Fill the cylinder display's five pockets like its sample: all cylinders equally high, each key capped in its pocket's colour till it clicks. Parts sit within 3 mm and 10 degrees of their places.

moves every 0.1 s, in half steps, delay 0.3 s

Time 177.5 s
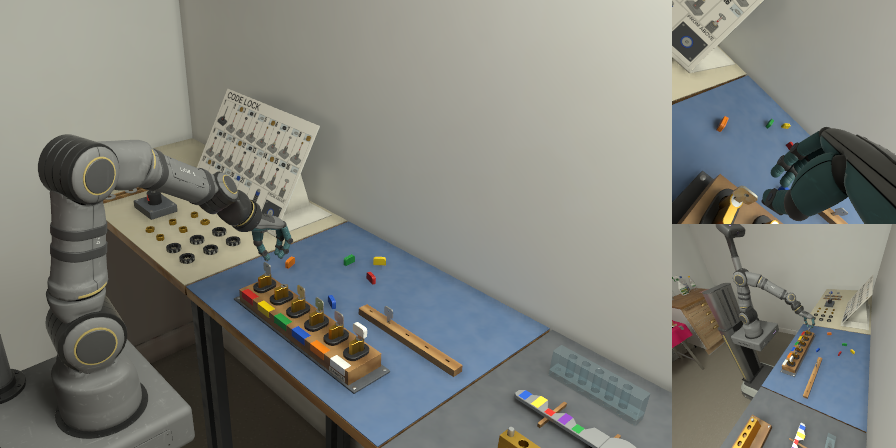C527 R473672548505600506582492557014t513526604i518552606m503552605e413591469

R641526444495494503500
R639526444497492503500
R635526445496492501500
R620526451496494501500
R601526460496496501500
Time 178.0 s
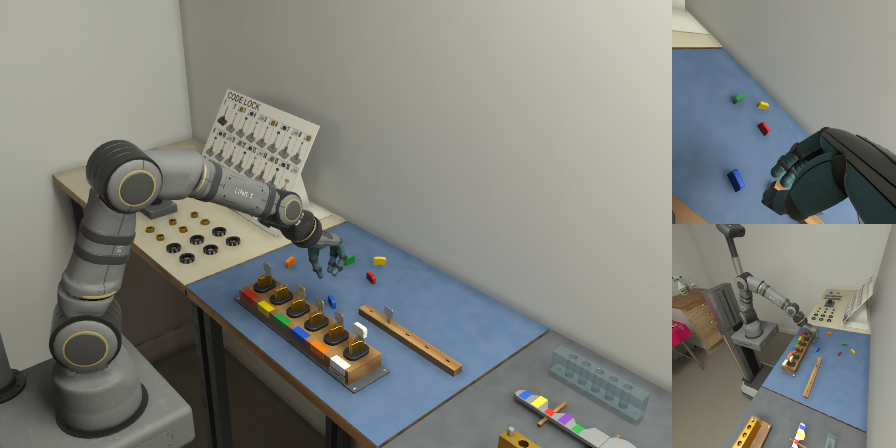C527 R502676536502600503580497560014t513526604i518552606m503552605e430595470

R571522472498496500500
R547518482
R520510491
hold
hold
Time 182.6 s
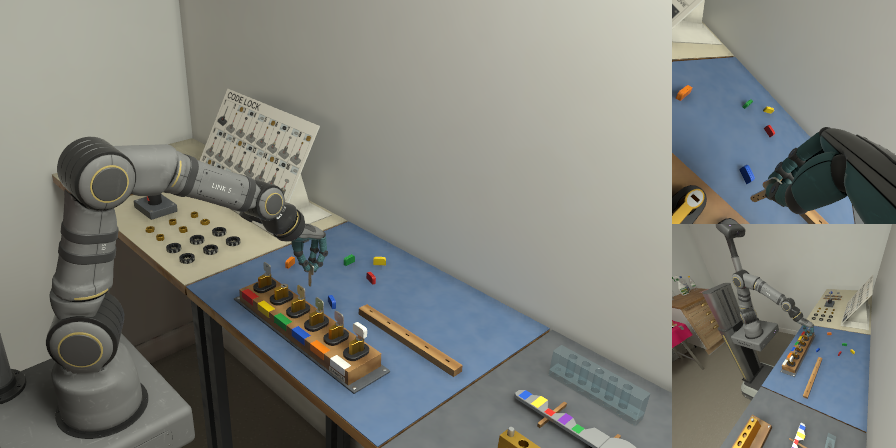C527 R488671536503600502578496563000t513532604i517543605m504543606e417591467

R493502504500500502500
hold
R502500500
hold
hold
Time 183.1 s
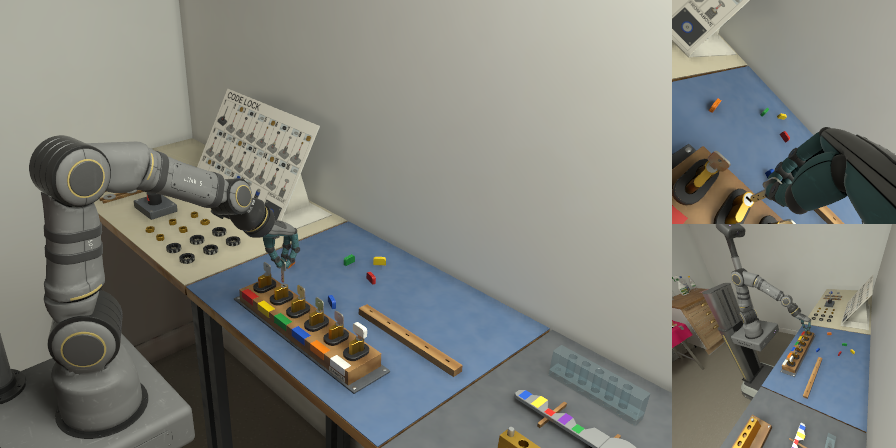C527 R477671539503600503579496562000t513532604i517543605m504543606e410591467

hold
hold
R504500499
hold
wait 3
R500504500501494498500
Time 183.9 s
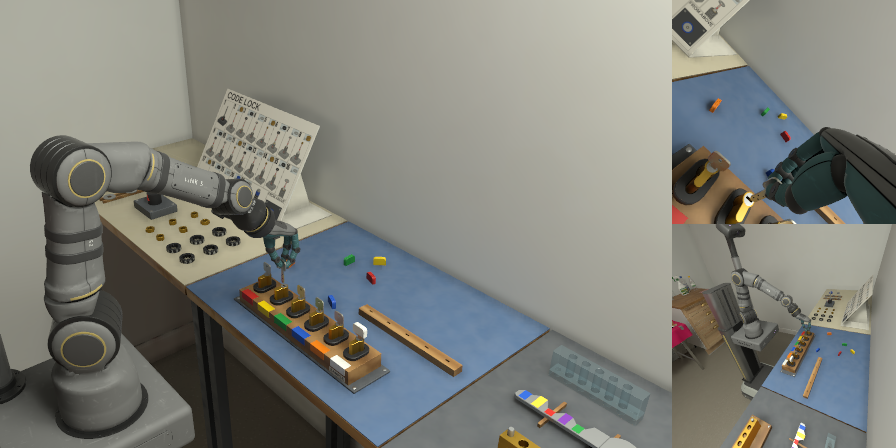C527 R477671539503600503579496562000t513532604i517543605m504543606e410591467

R502508501501490496500
R502512501501490496500
R504512501501494498500
R502512500
R502512500
R502512500
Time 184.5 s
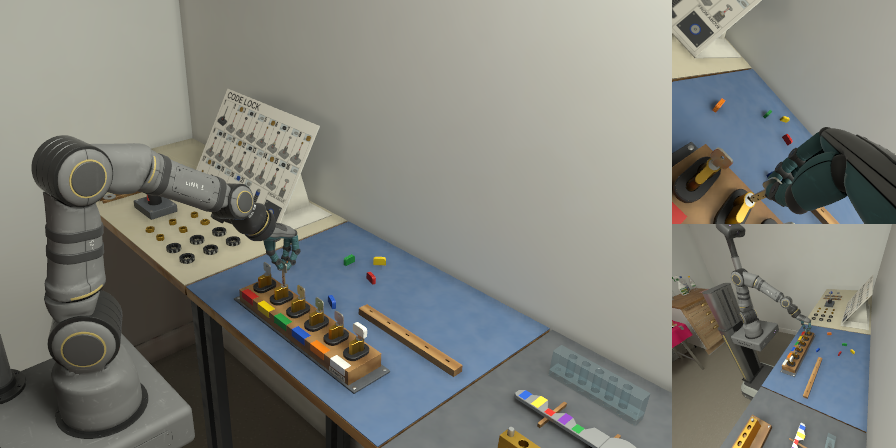C527 R477673539505600504575494566000t513532604i517543605m504543606e411591467

R502512500
R502510500
R500510500
R500510500
R502512500
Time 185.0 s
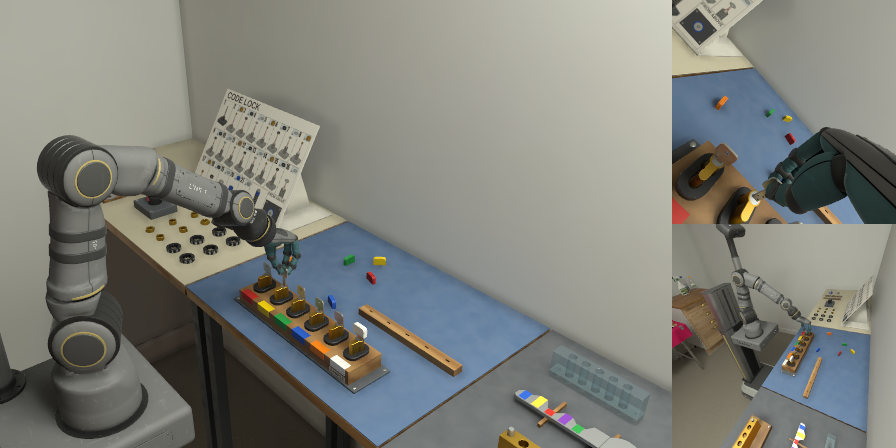C527 R477676539505600504575494566000t513532604i517543605m504543606e412591467

R502512500
R502512500
R502510500
R502510500
R500510500
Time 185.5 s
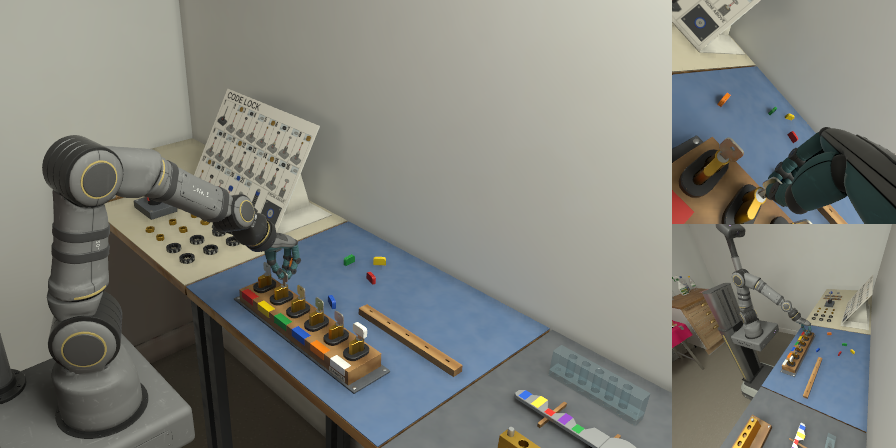C527 R477678539505600504575494566000t513532604i517543605m504543606e414591468

R500506500
hold
hold
Rt500507498i500496499m500498499
Rt500502499i500499499m500499499
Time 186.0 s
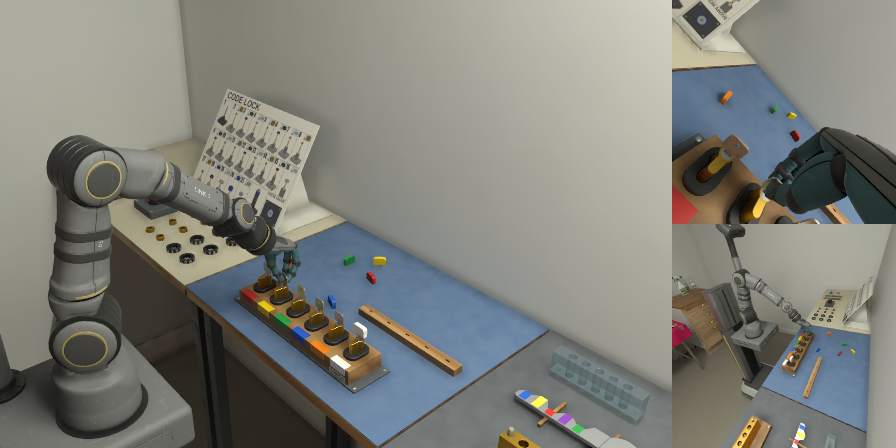C527 R477680539505600504575493566000t513532604i517543605m504543606e415591468

Rt500499500i500501500m500501500
Rt500499500m500501500
Rt500498500i500502500m500502500
Rt500498500i500502500m500503500
Rt500494500i500507500m500507500
Rt500493500i500509500m500509500
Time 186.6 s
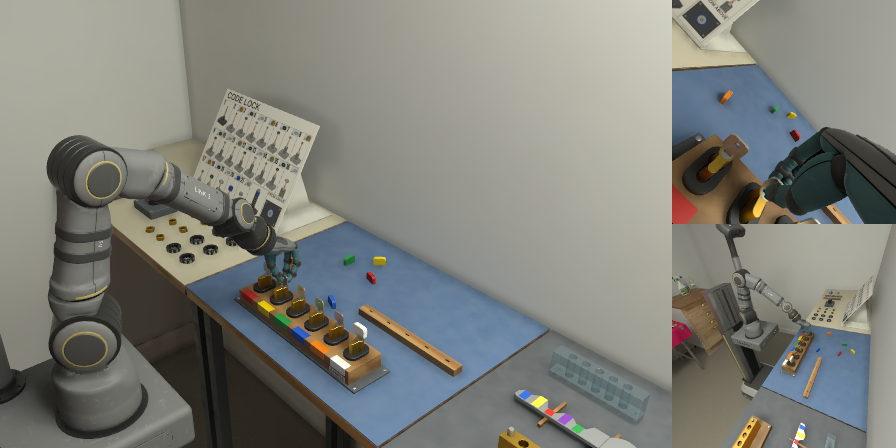C527 R477680539505600504575494566001t513531604i517545605m503544606e415591468

Rt500496500
Rt500498500
hold
hold
R502498500
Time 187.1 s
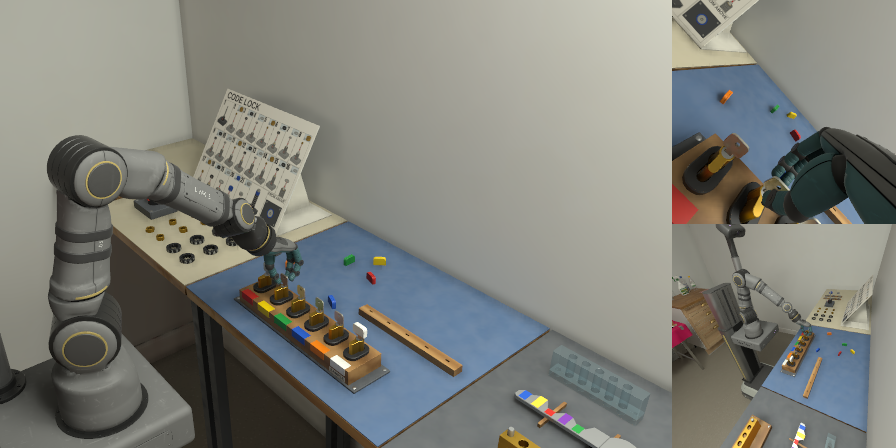C527 R477680539505600504575494566016t513525604i517553605m503553605e415591468

R502484500
R502470500
R502460500
R502460501
R513470509500502500500
R530482519499504502500
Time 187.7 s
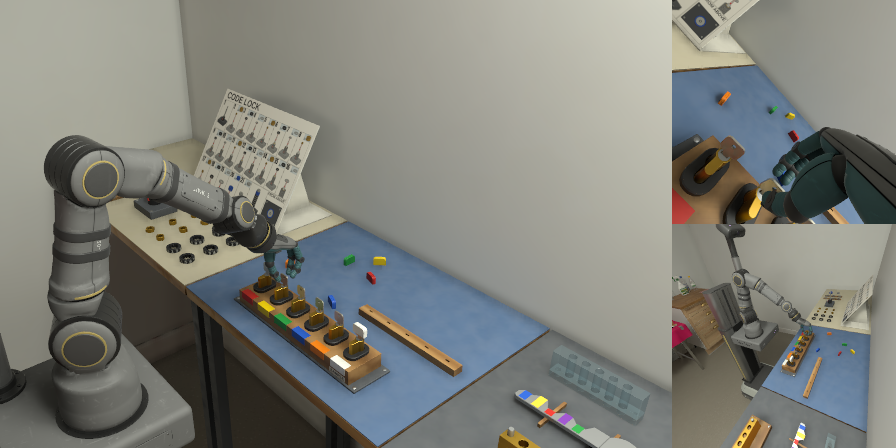C527 R477678539505600504575494566018t513524604i517554605m503554605e414591468

R559500539499510502500
R586516557499514504500
R611532571499520502500
R622542576499522502500
R628548581499522502500e617584578
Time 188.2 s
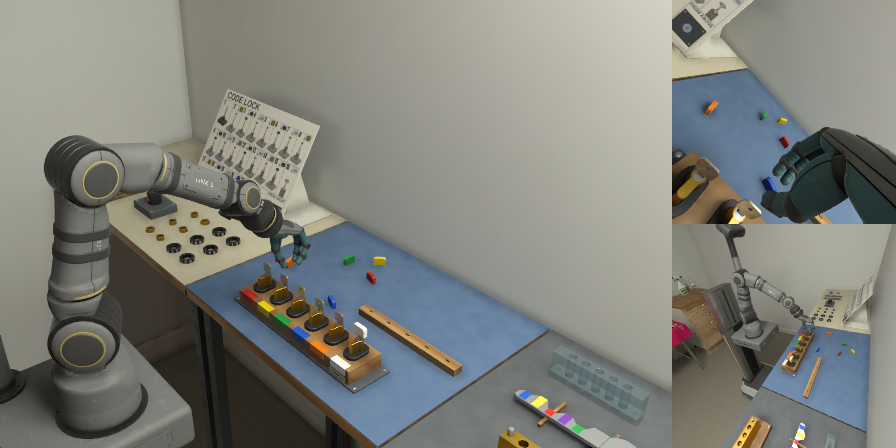C527 R482672542504600503577495564018t513524604i517554605m503554605e417592468

R625548580499522502500e607602580
R615550572499520502500
R598550560500518500500
R569548544500512500500
R544540528500508500500
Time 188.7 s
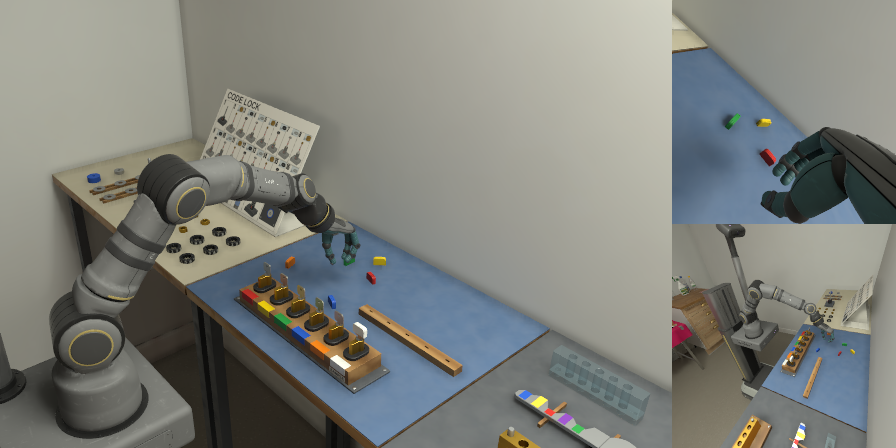C527 R509681560501600501586499551018t513524604i517554605m503554605e444607484

R522526513
hold
hold
hold
hold
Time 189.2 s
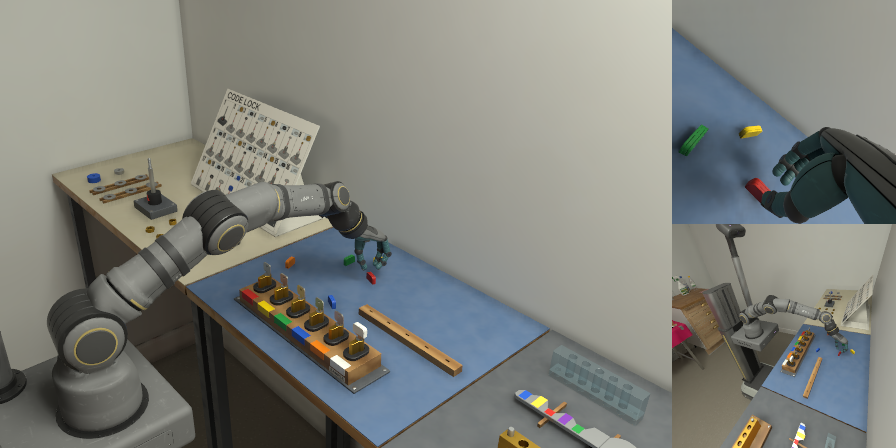C527 R524691569499600499591501542018t513524604i517554605m503554605e454627496

hold
R500498500
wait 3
R500506500500498500500
R500516500
R500526500
R500528500
R500524500
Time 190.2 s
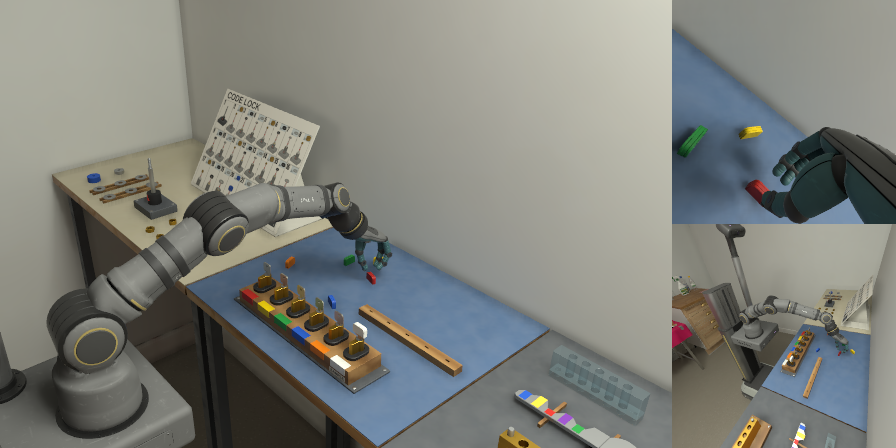C527 R524692569500600500590500543018t513524604i517554605m503554605e454627496

R502518500
hold
hold
hold
Rt500502500i501498500m500497500
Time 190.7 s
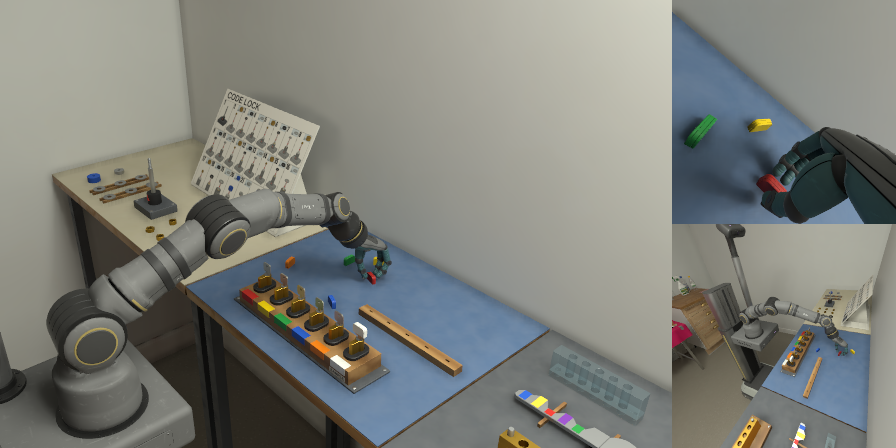C527 R524697570500600500590500543018t513524604i517554605m503554605e454629497

Rt500504500i501495500m500495500
Rt500504500m500494500
Rt500504500i500495500m500494500
R500500498t500504500i500495500m500494500
Rt500504500i500495500m500494499
Rt500501499i500499499m500499499
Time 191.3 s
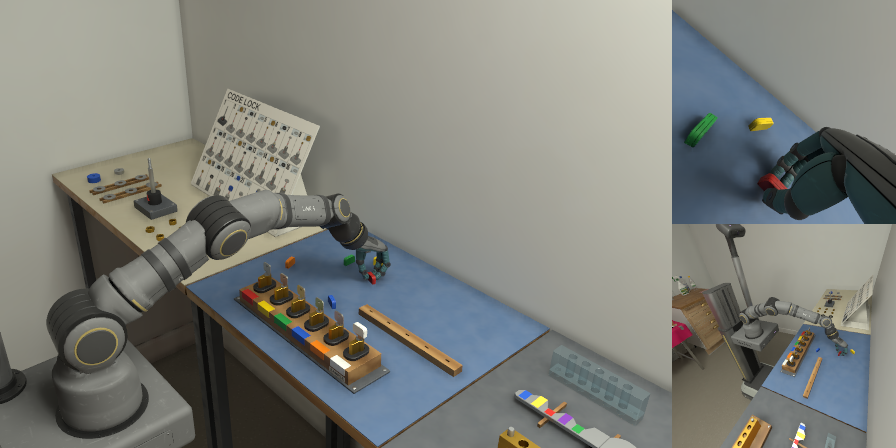C527 R524698570500600500590500543009t513528604i518550605m503549606e454629497

Rt500505498i499497498m500499498
R500500500t501510497i499495498m500498499
Rt501512496i499494498m500497498
R500496500t501510497
R500488500t501510497i500493498m501495498
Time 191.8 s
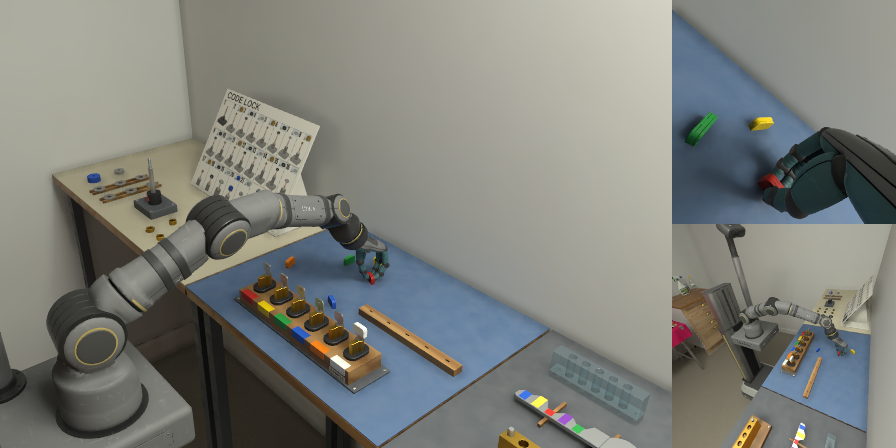C527 R524698569500600500590500543006t513528604i518547605m503547605e454629497

R498478499
R488466495502498500500
R472460488502496500500
R445454479500492500500
R418452469500490500500
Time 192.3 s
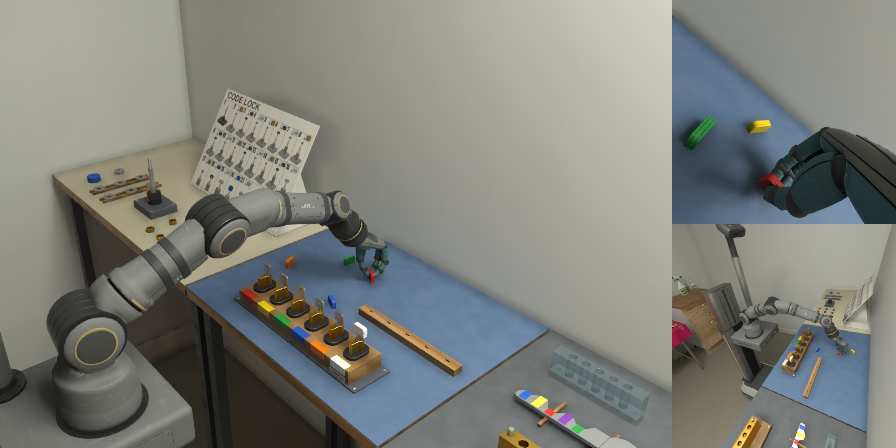C527 R524695570500600500590500543005t513529604i518547605m504546605e454628496

R398450462500488500500
R384450457500486500500
R380450456500484500500
R377452455500484500500
R377456455498484500500
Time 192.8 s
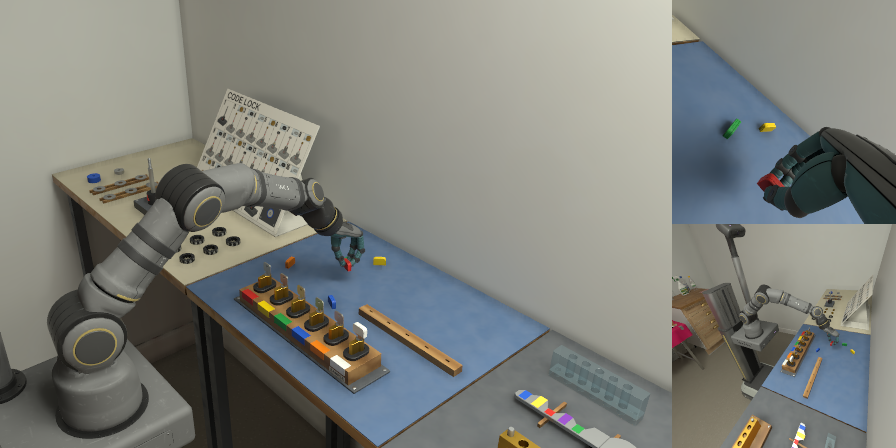C527 R508685564501600501587499550005t513529604i518547605m504546605e446612489

R380460456498486500500
R391466461498486500500
R409472467500488500500
R434482477
R457488486499494502500
